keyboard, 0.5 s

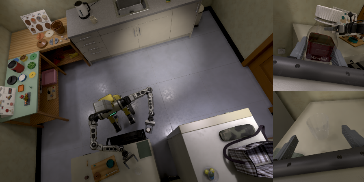R -265 1690 -194, 56 36 -74, -80 0 -61, 110. L -88 1647 137, -21 0 -98, -98 0 21, 55. Base. Camera 1795, -13 93 35, 99 13 0

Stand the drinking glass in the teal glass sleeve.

R> d35 f30 s45 l1 L> x10
